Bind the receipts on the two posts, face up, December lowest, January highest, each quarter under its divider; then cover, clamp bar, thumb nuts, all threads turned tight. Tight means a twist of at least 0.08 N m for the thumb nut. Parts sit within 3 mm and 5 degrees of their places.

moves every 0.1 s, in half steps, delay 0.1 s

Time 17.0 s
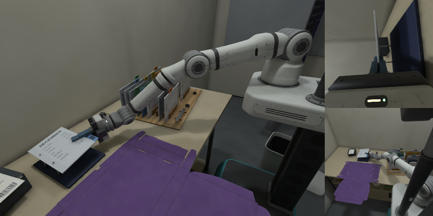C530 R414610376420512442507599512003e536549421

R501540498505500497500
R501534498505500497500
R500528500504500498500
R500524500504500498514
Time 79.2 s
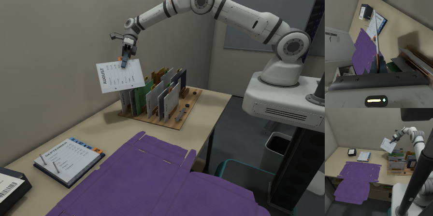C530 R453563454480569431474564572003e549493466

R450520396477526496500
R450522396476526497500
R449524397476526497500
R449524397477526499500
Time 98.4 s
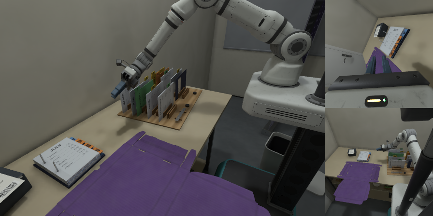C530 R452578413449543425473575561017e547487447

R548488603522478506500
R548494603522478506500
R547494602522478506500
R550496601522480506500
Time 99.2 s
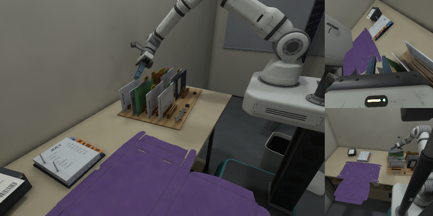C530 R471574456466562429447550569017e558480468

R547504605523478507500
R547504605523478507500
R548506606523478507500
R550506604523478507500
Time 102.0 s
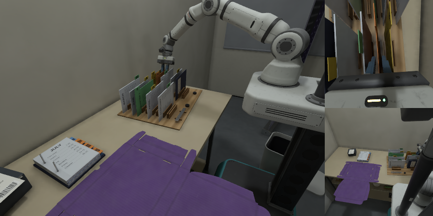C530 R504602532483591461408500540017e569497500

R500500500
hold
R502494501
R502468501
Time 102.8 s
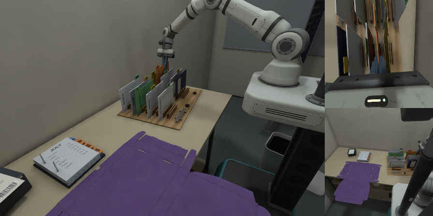C530 R505588532484591461408500540001e571490498

R497384495500502500500
R488390477498506496500
R478402455494512492500
R463434430491518486500
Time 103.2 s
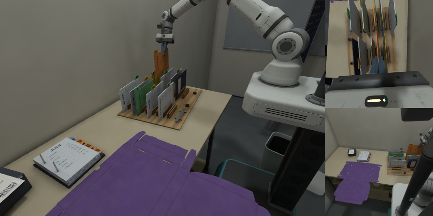C530 R503564529484591461410502543001e575479493

R450464411489522482500
R445486399487526481500
R443494395487526481500
R445498396486526483500
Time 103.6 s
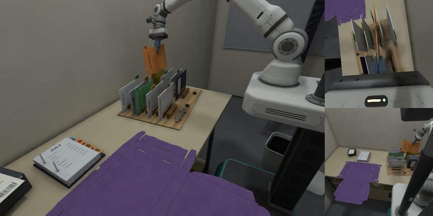C530 R493557511488589457419517557001e571475484

R442500396483526483500
R442500396482528484500
R443500395482528484500
R443500395481528486500
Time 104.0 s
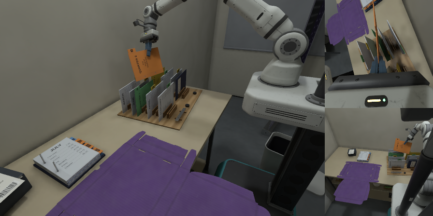C530 R481557489490586449435533568001e564476476

R443502395481526486500
R442504396479526487500
R442504396479528487500
R442506396479528490500
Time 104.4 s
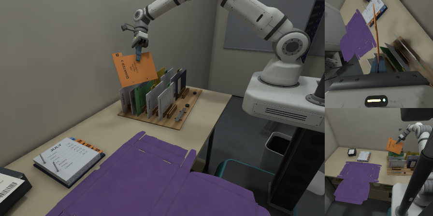C530 R470558467489579440453549574001e558480469

R439506396478528492500
R439508396478528492500
R441510398477526493500
R441512398477526493500
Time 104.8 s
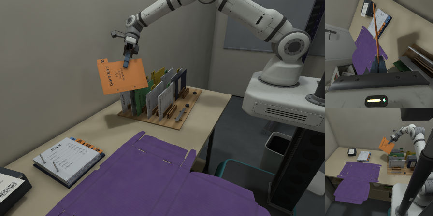C530 R457560445482571432472562573001e552484461

R441514398476528495500
R438514398477528496500
R438516401476528497500
R438518401477526499500
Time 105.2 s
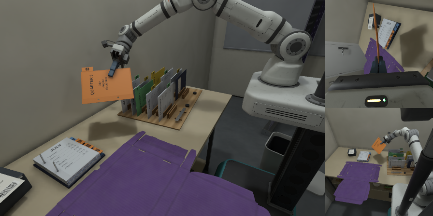C530 R445563424471561426489575565001e547489452

R439522402477526499500
R439522402477526502500
R438522404476528503500
R440526405476528503500
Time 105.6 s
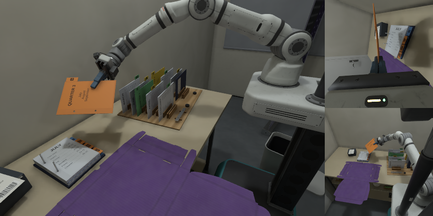C530 R433567403458549424501585553001e542497443

R440532408478528504500
R446548416476528506500
R450564427475530507500
R459584446475530507500
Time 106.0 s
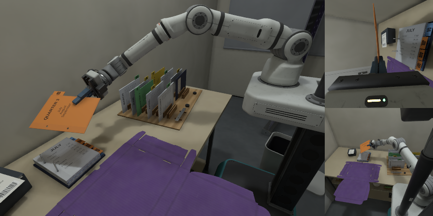C530 R421575384442535426508592537001e538509432

R469596462477530509500
R479602479478530510500
R485596490481526510500
R490578499485520508500
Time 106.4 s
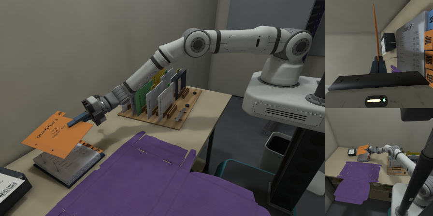C530 R415595376426520435509598519001e535528424

R495556503491514508500
R499532504495510506500
R502516501
hold
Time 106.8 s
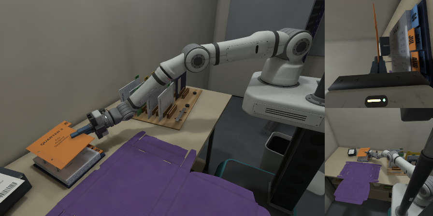C530 R414605376420513441507599512001e535542421

hold
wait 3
R500502500
R499506502
R500508503
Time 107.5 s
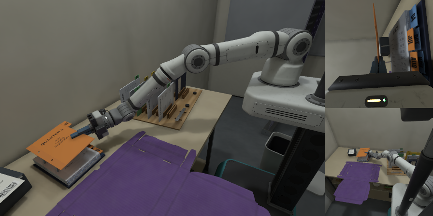C530 R414606376420513441506599512001e536543421

R500508503
R500508500
R501510498
R501512498
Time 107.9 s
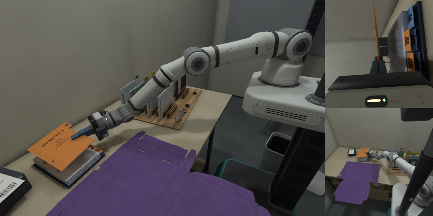C530 R414608377420513441506599512001e536545421

R500512500
R500508500
hold
hold
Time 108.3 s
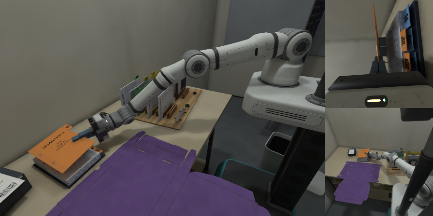C530 R414610377420513441506599512001e536548421

R500516500503500497500
R500530500507500495500
R500536500510500495500
R498526499508500497516
R501516498
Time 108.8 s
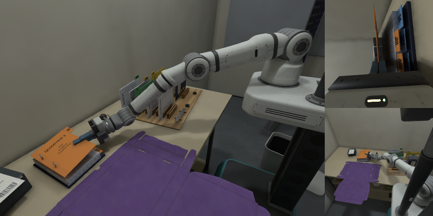C530 R414615377420517442509598516001e537552421

hold
hold
hold
hold
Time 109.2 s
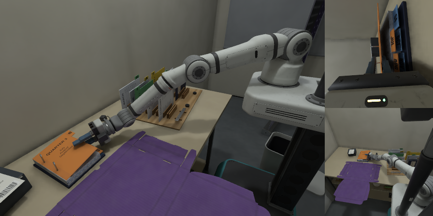C530 R414617376421519442510598518017e537553421

R504500501
R531500511
R563500523
R589498532
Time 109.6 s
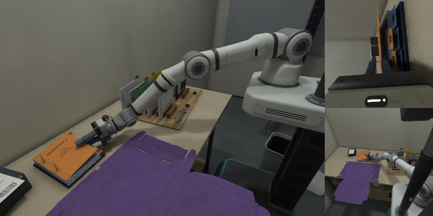C530 R418617378420519442510598518017e536549421

R596498533
R578496526
R551488515503498500500
R524464505509490502500
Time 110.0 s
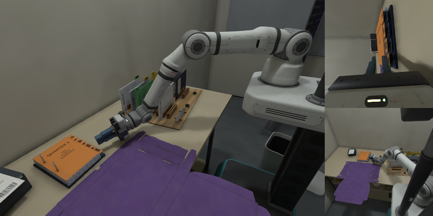C530 R435616384420519443510598518017e535530423

R510436501516482506500
R504414498523478507500
R505406497527474508500
R505402497529472509500
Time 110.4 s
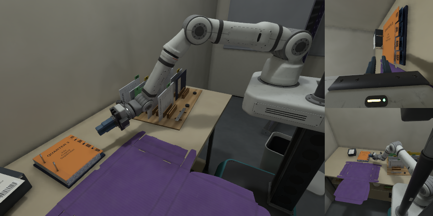C530 R437602384427523436503595531017e536517426

R506408508529472509500
R515428532529474509500
R525452556527474508500
R533474581527472508500
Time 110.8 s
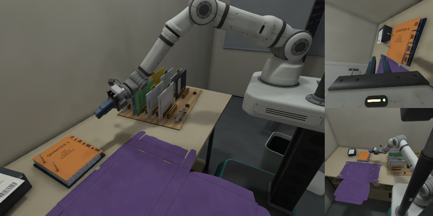C530 R440586388438533429488586549017e540501431

R536488595527472508500
R540494601529472509500
R539496598529472509500
R536496592527472508500
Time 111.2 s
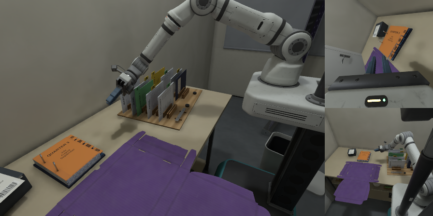C530 R447583408450544425472574562017e543494443

R534498588527474508500
R533496587529474509500
R533496584529472509500
R533498581527472508500
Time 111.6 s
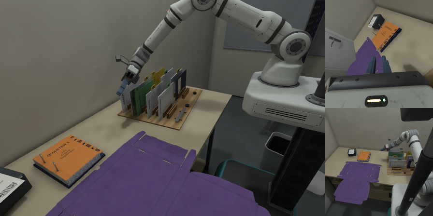C530 R454582426461555427455558568017e547490453

R531498580527474508500
R530498579529474509500
R528496577529474509500
R528498575530472508500
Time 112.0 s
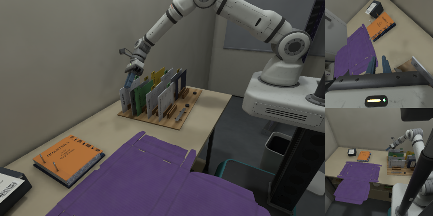C530 R460582443470567432438540567017e550488460

R528498575530472508500
R526496573529474509500
R525496572527474508500
R526496570527474508500
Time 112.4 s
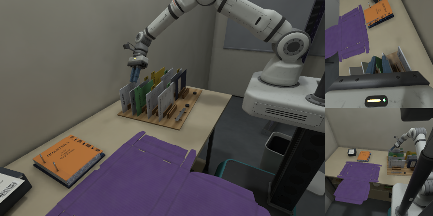C530 R465581458477578442424523560017e552486464

R525498569527474508500
R523498568527474508500
R521502561527476508500
R516512546522482506500
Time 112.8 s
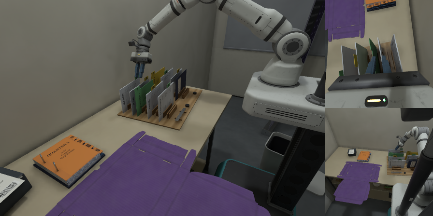C530 R470581473482587454412507547017e555484468

R511520530514486505500
R504518514509492502500
hold
hold
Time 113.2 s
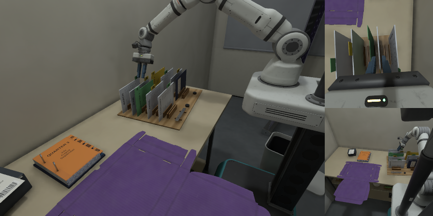C530 R472584478483591461408500540017e556483469

R501498498
R500504500
R500524500
R500548500
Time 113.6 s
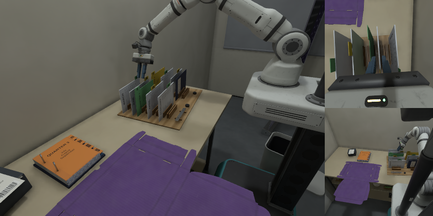C530 R472585478483591461408500540017e556483469

R499566502
R499568502
R500558500
R500542500
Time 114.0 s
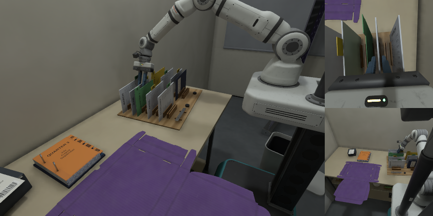C530 R472598478483591461408500540017e552490470

R500522500
R500508500
hold
R501500498500500500483
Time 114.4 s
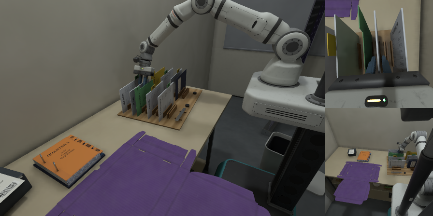C530 R472602478483591461408500540017e551494471

hold
hold
R500498500
R500494500
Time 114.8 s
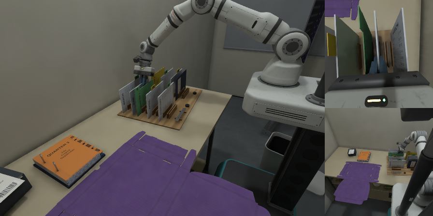C530 R472602478483591461408500540004e551494471

R500468500
R500438500
R502408501
R502394501
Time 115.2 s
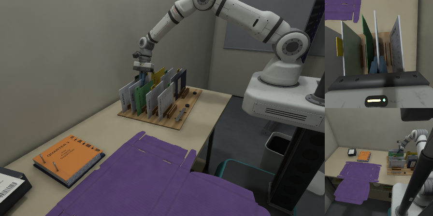C530 R472594478483591461408500540003e552490470

R501386498
R498386496
R493388486498506496500
R488398474495512490500
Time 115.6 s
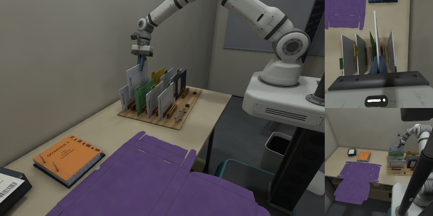C530 R471571478483591462409500541003e558479468

R478428452491518486500
R467460434487524481500
R462484425486528480500
R462494425486530480500
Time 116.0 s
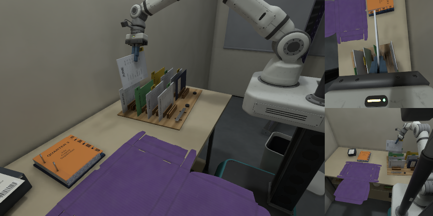C530 R466558467488590458416513553003e558476463

R464498426483530480500
R462498425482530481500
R462500425480528483500
R462500425479528484500
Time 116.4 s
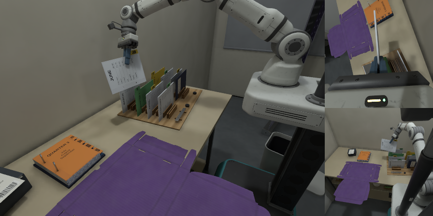C530 R459557452491586451433531567003e552482458

R462502425479530484500
R461504426479530484500
R461506426479528487500
R460506428478528489500
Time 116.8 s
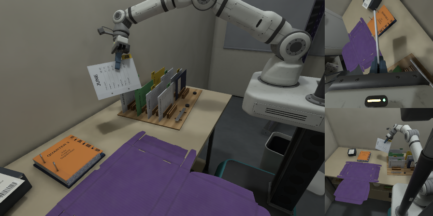C530 R451558436489580441452548574003e547490453

R461506426477530490500
R460508428475530492500
R460510428475530492500
R458512426475530492500
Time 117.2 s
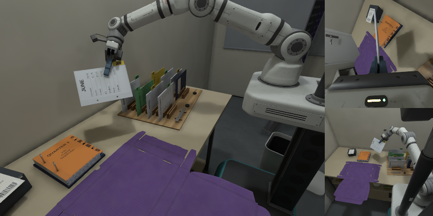C530 R442560421481570432472563573003e543495448

R457516425474530493500
R458516426474530496500
R457520428474530499500
R457520428474528499500
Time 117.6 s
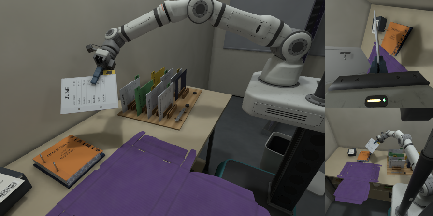C530 R434563405469559425491576564003e541500443

R457524428474528499500
R455528429475530502500
R455530429473530503500
R457538433475530505500
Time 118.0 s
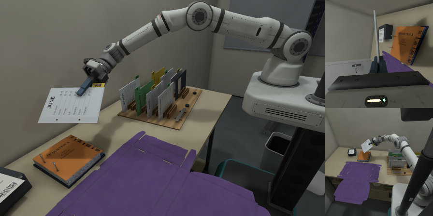C530 R425569390453545424503587550003e538506436

R462552443475530505500
R468566454475530507500
R475584471475530507500
R480596480477530509500
